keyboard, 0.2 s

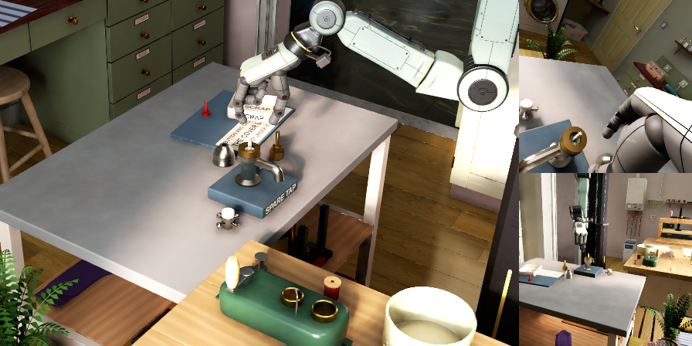R 37 865 1631, -4 100 0, -100 -4 -4, 27, tips 19 24 148, 20 89 150, 8 52 89, -13 48 80. Base. Camera 1029, 2 52 85, 100 -5 0

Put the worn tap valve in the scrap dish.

> a9 r1 s22 e8 j1
